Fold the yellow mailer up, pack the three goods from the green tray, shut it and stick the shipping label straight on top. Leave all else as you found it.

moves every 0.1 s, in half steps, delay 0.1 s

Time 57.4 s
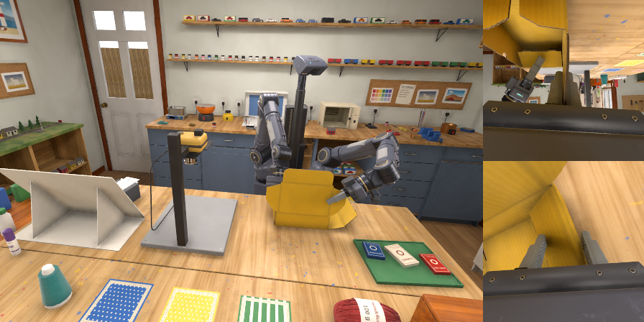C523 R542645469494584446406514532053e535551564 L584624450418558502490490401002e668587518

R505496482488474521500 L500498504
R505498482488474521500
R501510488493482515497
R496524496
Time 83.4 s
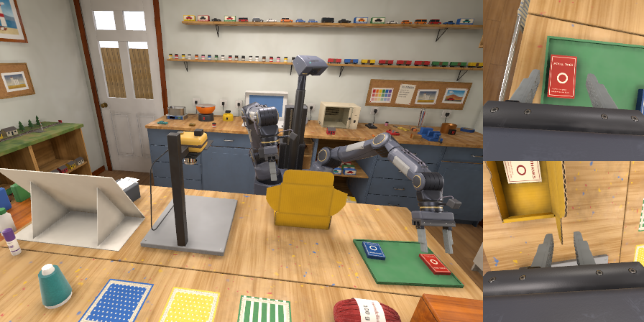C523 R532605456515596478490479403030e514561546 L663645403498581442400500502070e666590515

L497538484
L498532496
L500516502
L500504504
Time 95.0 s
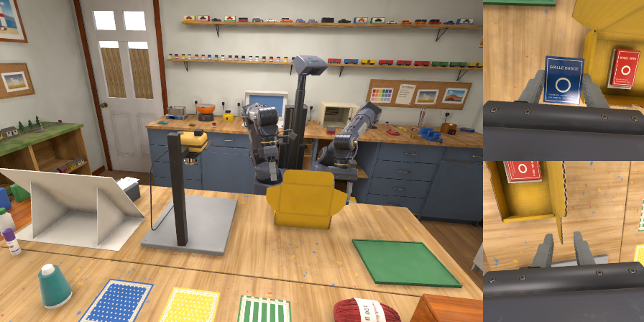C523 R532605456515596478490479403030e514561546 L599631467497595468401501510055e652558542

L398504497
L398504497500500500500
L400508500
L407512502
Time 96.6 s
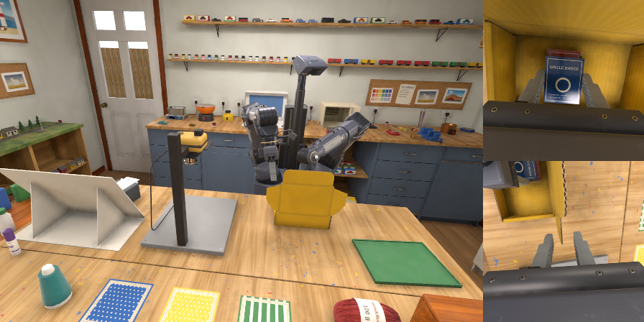C523 R532605456516596478490479403030e514561546 L569648467497595469400500510060e632567526

L502502502
L502494502
L501468506
L501442512
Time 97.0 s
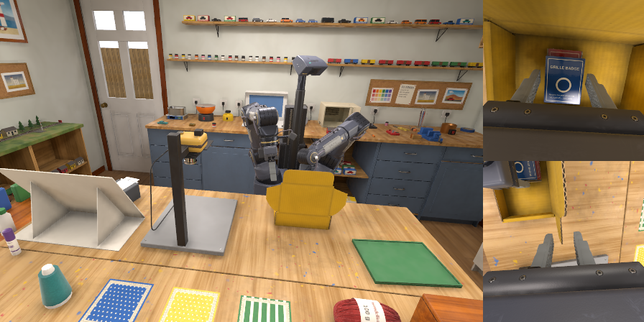C523 R532605456516596478490479403030e514561546 L569646467497595469401501510068e633566526

L501430514
L507428511500500500462
L538438505500504500500
L568446500498510502500
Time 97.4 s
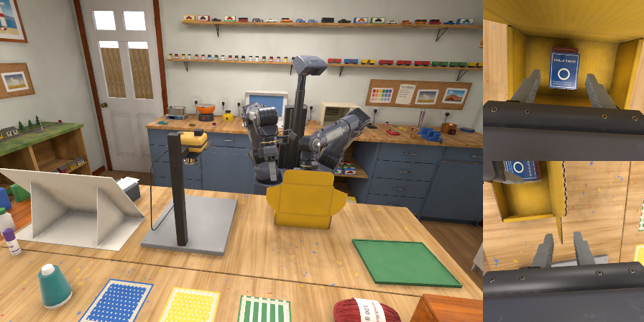C523 R532605456516596478490479403030e514561546 L572631469497595469401500511068e637562532

L572460498494524501500
L558466499490538503500
L548472498490546503500
L548472500490548503500
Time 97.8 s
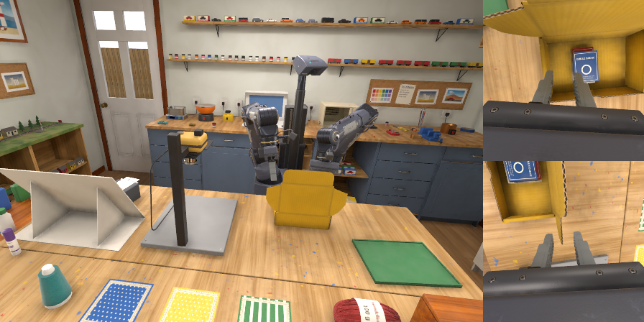C523 R532605456516596478490479403030e514561546 L586624468486593465407500536030e651558541

L548472500488546503500
L548470500488546503500
L548470500488548503500e548504530
L548472498488548503500
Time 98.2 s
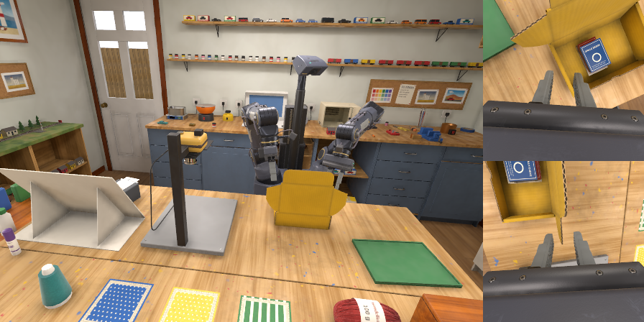C523 R532605456516596478490479403030e514561546 L596618468472589464424503565030e661558550

L548472498488548503500
L545472496490548503500
L545472492490548503500
L540472483488548505500
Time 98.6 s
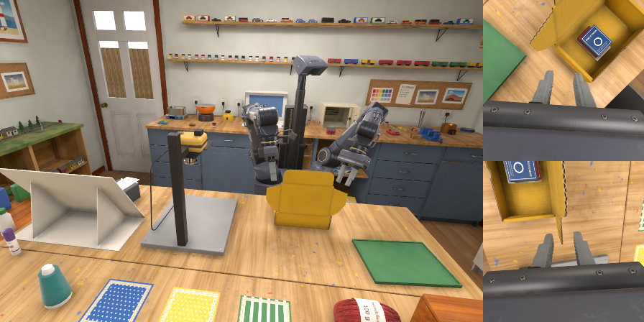C523 R532605456516596478490479403030e514561546 L606612466458585469452508587030e668559553

L525478470488548505500
L512486457488548503500
L496494451488548503500
L486498451488546503500
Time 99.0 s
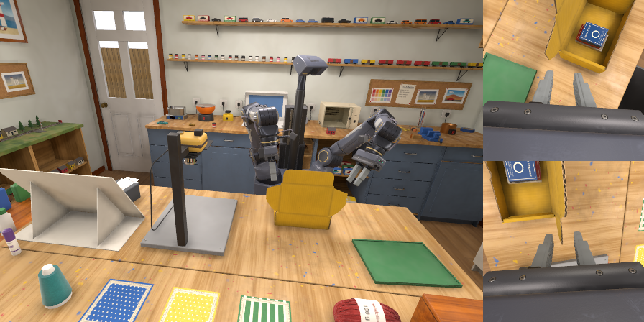C523 R532605456515596478490479403030e514561546 L609609458446581479485515598030e673568541

L476512450490542503500
L472522453490536501500
L480518472494522501500
L493506491
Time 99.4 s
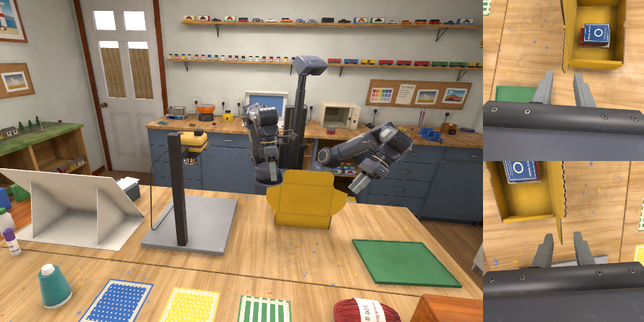C523 R532605456515596478490479403030e514561546 L605612448440580489510521597030e669578526

hold
hold
L500498502
hold
R500506502502500500495 L496504502502500498495
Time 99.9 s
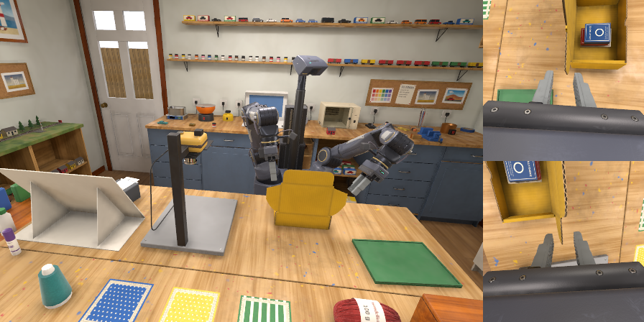C523 R532605456515596478490479403030e514561546 L605612448440579489510521597030e669578526

R502520500508500499500 L488516503508500499500
R504532498512500499500 L480526502512500497500
R504534496512500499500 L478530502512500497500
R504532498512500499500 L480528504512500497500
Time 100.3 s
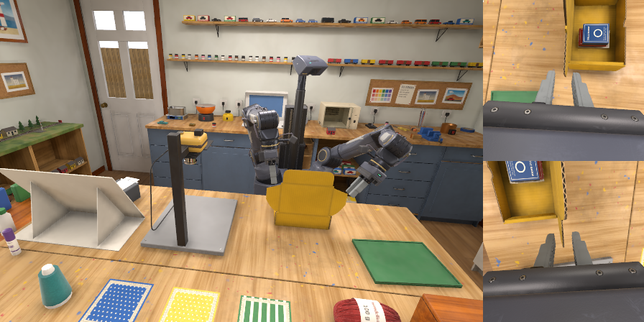C523 R533610456516597484490486402025e515564542 L602616448442581494510515598025e666580522

R504530500512500499500 L482526504512500497500
R504524500508500499475 L484520503510500499475
R502512500504500500500
L498500504
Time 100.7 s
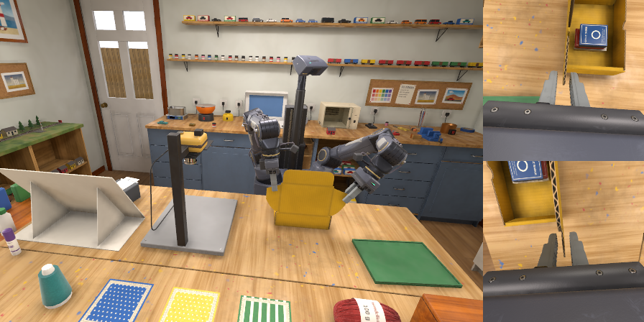C523 R534616455517598491489493401004e516567538 L598621448442582501510507599004e664583519

L500498504
R502500504500510500500 L499498508500488500500
R501498508500530498500 L499498514500470502500
R503498512498544498500 L498498520500456502500
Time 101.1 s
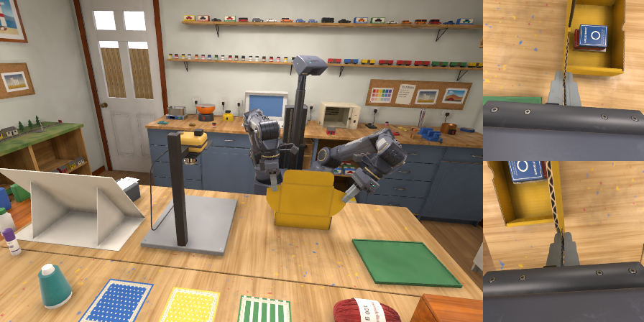C523 R534616455516598491484494402002e516566539 L598621449442581497504507600002e667580523

R503498512498550496500 L496498522500452502500
R505498510500550496500 L494498520502452502500e512458553
R505500510500548496500 L494498520502452502500e502460550
R507500511498548496500 L492498519500452502500
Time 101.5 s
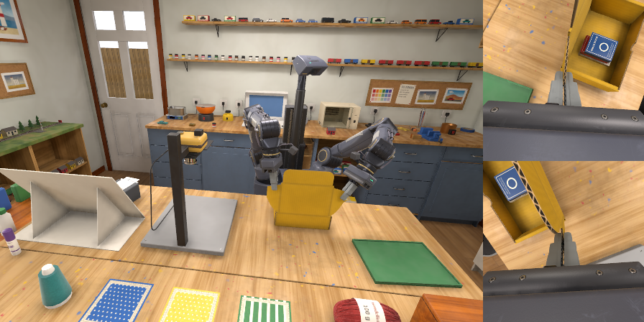C523 R535616457514598485450494414002e516562545 L598622453445580476468506595002e670570536

R507498511498550498500 L490498519500452502500
R507498511500550498500 L490498519502452502500
R507500511500550496500 L489500517502450502500
R507500511498548496500 L487500517500452502500
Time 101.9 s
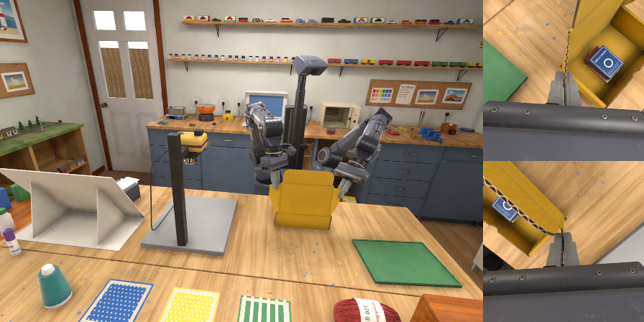C523 R536616459510597480422495437002e518558549 L596622456455579458436505577002e664561546

R509500511498548496500 L487500517500452502500
R509500509496548496500 L485500517500452502500
R509500509494548496500 L485502515498452504500
R509500511492548495500 L483504515496452504500
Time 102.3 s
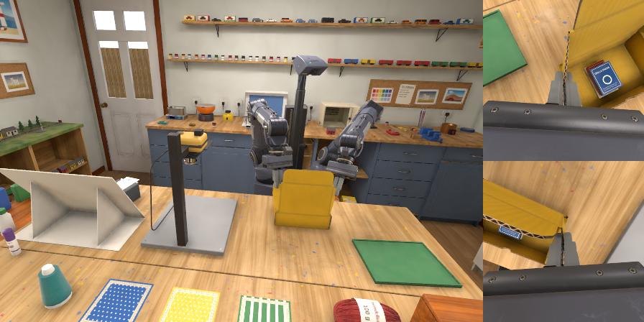C523 R538616461505597475405497469002e521556553 L593622459471577443413503549002e656555552

R509502511490548495500 L483504513496454504500
R511502511490548495500 L483504513494452505500
R511502509489548493500 L483504513493452507500
R509504513482536495500 L489508513485464507500
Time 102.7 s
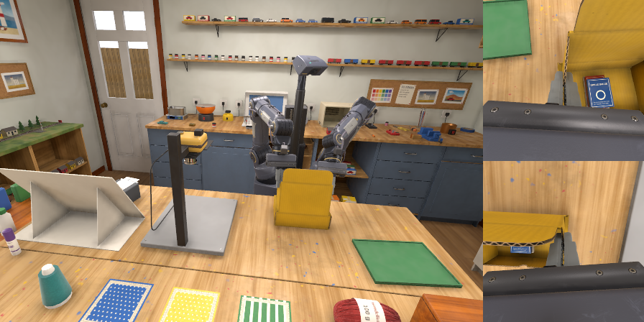C523 R540617463498595469400499504002e525553558 L590623462490572432401501516002e647552552

R504508520472518500500 L497512516475482506500
R502512528468504503500 L502516520470496503500
R501514530466502503500 L502518520468498503500
R502516528464502503500 L502522518466498503500
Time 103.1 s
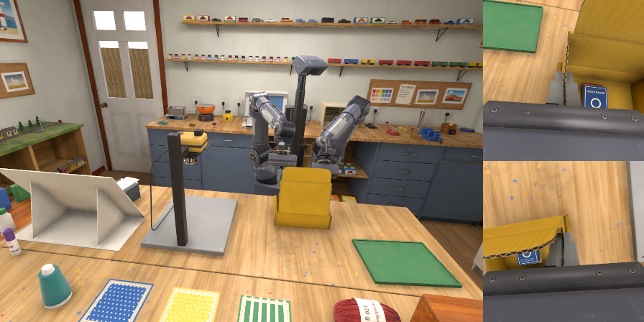C523 R541619467493587451401502517002e522549571 L589626465495557418400498504002e643551554

R502518524466500503500e500488550 L503522514468498503500
R500518522465498505500 L503522512468500501500e477512460
R500520522465498507500 L505522512468502501500
R500518518471496508500 L505520510472502500500
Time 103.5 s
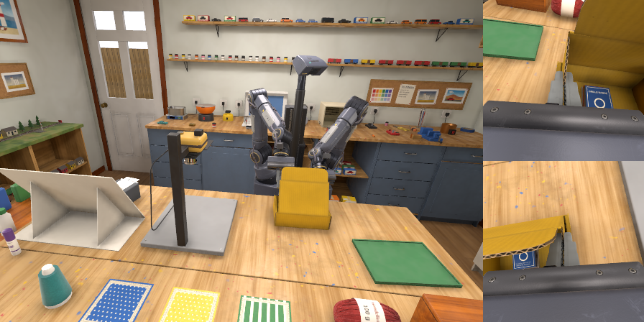C523 R541624472492570429401503515002e523547580 L589631468493534406400497506002e639553547

R501514514477496506500e546494520 L503516508478502498500
R499510512483498507500e549496514 L503514506482504498500
R499510512485498507500 L503512506484504499500
R501510510490498503500e524500502 L501510506488502499500
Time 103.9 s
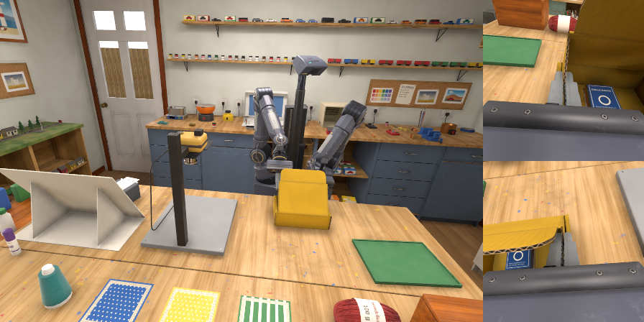C523 R542627475491557419401500511002e532546584 L590634469490518402400499510002e633557539

R502506504496498500500e512500499 L500504504494500499500
hold
hold
hold
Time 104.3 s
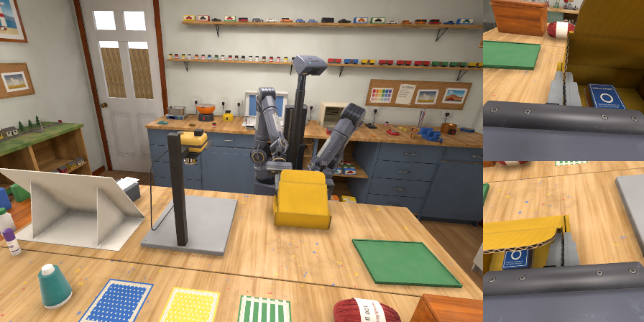C523 R542628475492554416401500510002e533546584 L590635470490514402401500510002e632558537

R500500502502500500518
hold
hold
hold
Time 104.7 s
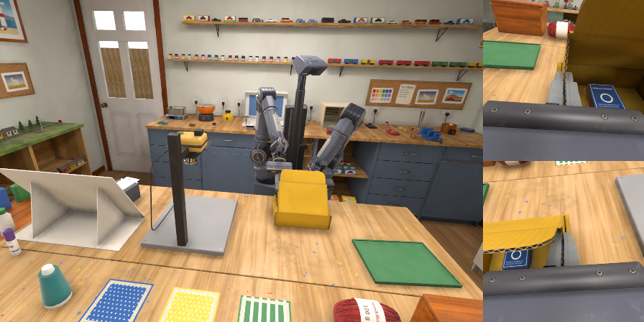C523 R542628475492554416401500510010e533546584 L590635470490514402401500510002e632558537

L502500500
hold
hold
hold
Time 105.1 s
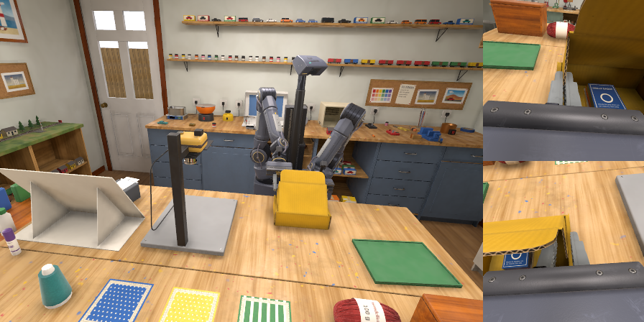C523 R542628475492555417401500510020e534546584 L590635470490514402401500511002e632558537

R499486516500498504500
R496464542501492508500
R489456553507484513500
R480464544513478517500
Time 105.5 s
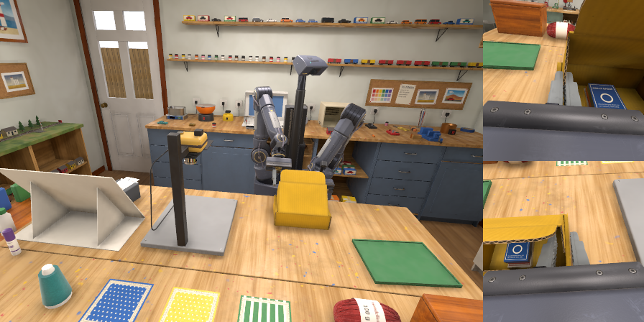C523 R541622482494556417400495504020e522546592 L590635470490514402401500511002e632558537

R473468530514474521500
R472464518514472521500
R475460506514470521530
R482456495514470523500
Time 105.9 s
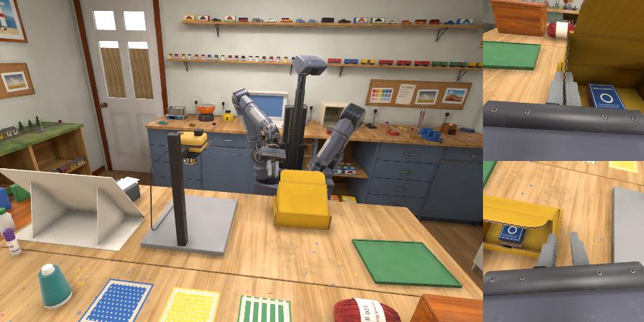C523 R535614486501564423403481482020e496554595 L590635470490514401401500510002e632558537

R489458487512472523500e495502494
R498460482512474523500e537484495
R502462478512474523500e592464502
R510460473512472523500e619462496
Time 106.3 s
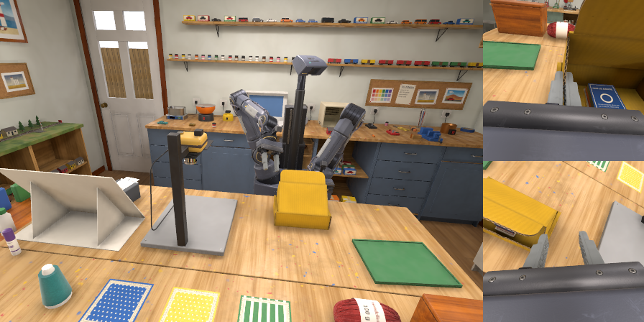C523 R533606482504572431413468461050e504550595 L590635470490514401401500510002e632558537

R518464471512472521500e600474478
R528478472514472521500
R538484475512470521500
R544494482512470521500
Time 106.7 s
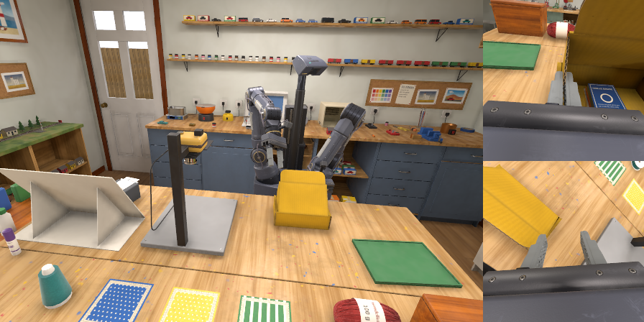C523 R539601476506579439429460441050e523546588 L590635470490514401401500510002e632558537

R548500484512470521500
R549504486512472523500
R547506490512472521500
R549506490514472521500
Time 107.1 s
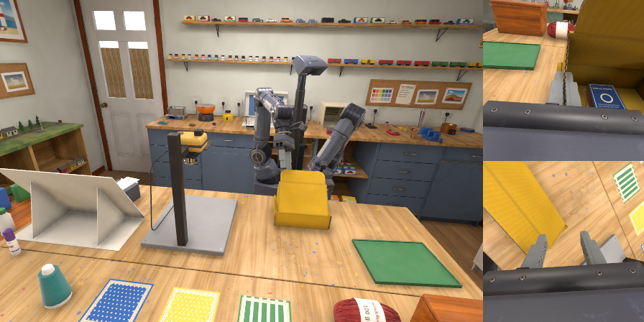C523 R549602472505586448451457424050e532547580 L590635470490514401401500510002e632558537

R547506490512472521500
R549506490512472521500
R549506490512472521500
R553506492512472523500
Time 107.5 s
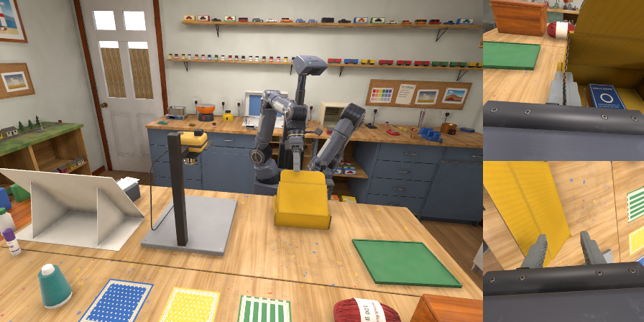C523 R560603470501591458475459412050e541549571 L590635470490514402401500510002e632558537

R561506493512476521500e555520463
R581506495507486511500e561522469
R588512503504494504500
R556522521506498501500
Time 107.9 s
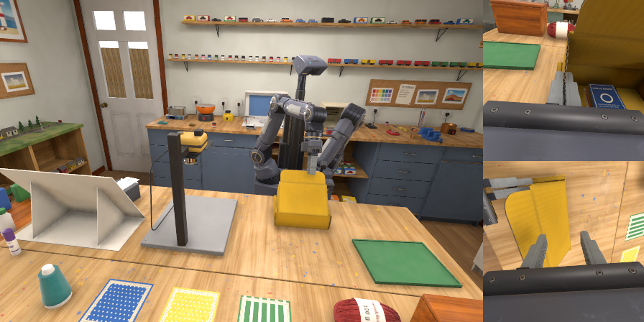C523 R576605469496593464490463407050e553553564 L590635470490514402401500510002e632558537

R521532532512500499500
R501540532518500498500
R500546526520500496500
R500552520518500498500
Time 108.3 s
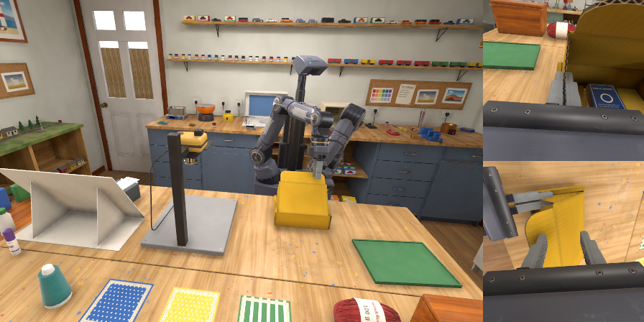C523 R579613474497597474490474404049e554554563 L590635470490513401401500511002e632559536

R499556514518500498500
R498554500518500498500
R497548488514500499490
R495536484502500502500
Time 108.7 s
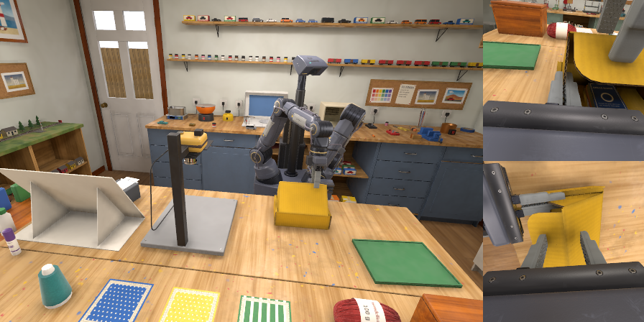C523 R579623474499599486490486401050e555557556 L590635470490513401401500511002e631559536

R497520488490500501500
R497510492482500502500
R496508496480500502490
R496506496482500502490
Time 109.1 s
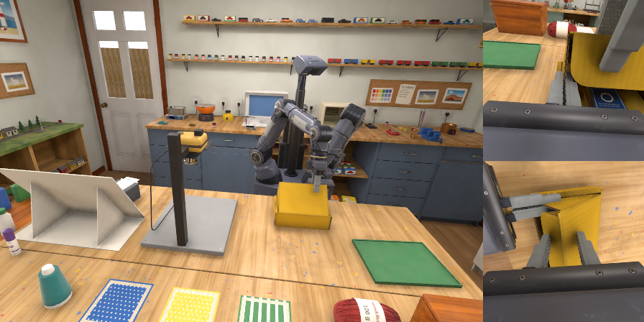C523 R579625472498597476490476403032e555556559 L590635470490514402401500510002e632558537

R496506498484500503490e510494525
R496506498484502503500
R498508502486500501508
R498506502
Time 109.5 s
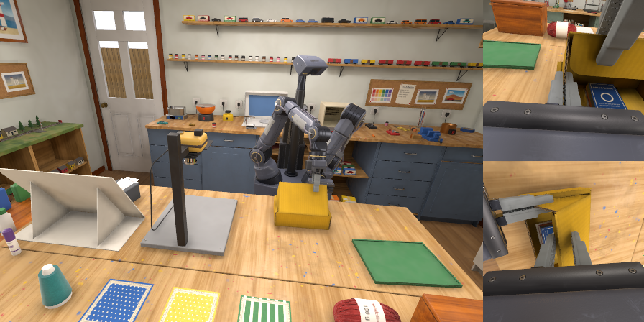C523 R578625471497593464491464407024e556554565 L590635470490514402401500510002e632558537

R498506502
hold
R498502500500502500497
hold
R498502500498500500509
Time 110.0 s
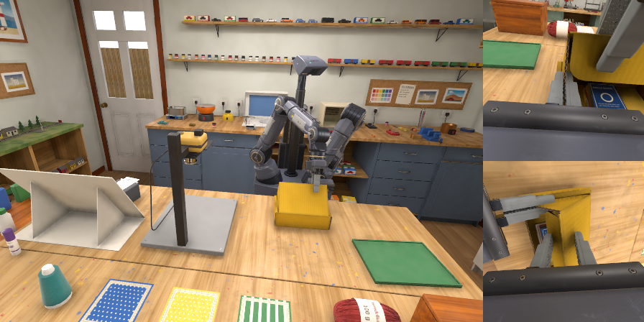C523 R578625471497593464490464407032e556554565 L590635470490515402401500510002e632558537

hold
R498502500500500500500
hold
R498502500
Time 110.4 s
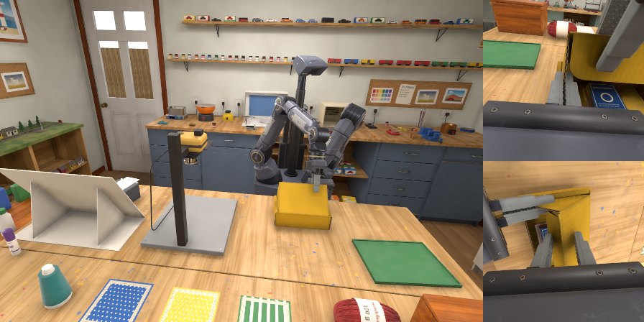C523 R578625471497593464491464407032e556554565 L590635470490515402401500510002e632558537

L500498504500500500512
hold
hold
hold
hold
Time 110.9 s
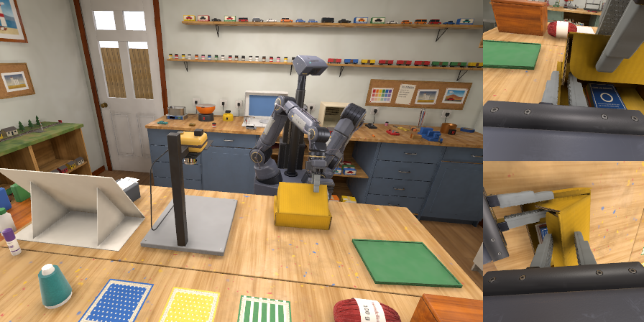C523 R578625471497593464491464407032e556554565 L590635470490515402401500510014e632558537

hold
L503496514500500500506
L510488551
R498506502496500502500 L520480574504500500480
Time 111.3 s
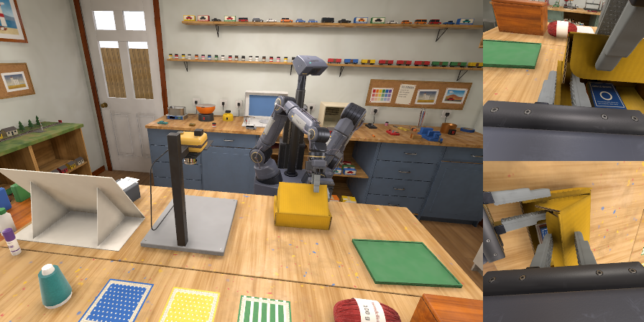C523 R578626471497593464491464407033e556554565 L591634474490515402401500510020e633557539

R497516508482502502500 L530478555516500497500
R499526512470502503500 L540480521528498496500
R501530516463500505500 L542480508534498497500
R501530514463500505500 L540482505536500497500
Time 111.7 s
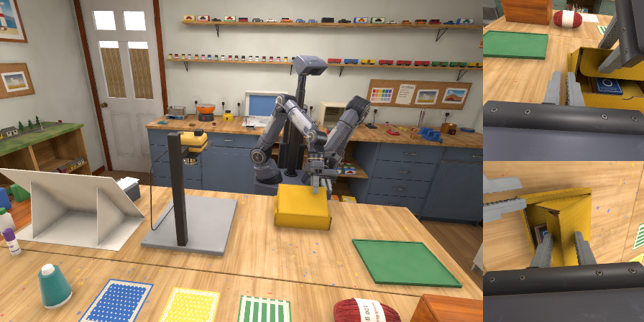C523 R579630473494585447491447416032e559553574 L599630481491532406400500509000e648551558

R499530512466500503500 L540480505536500497500
R499526512474500502510 L538478501534500497500
R499514512498500500500 L537478495534500497500
R499502510522500498525 L533480489535502495500
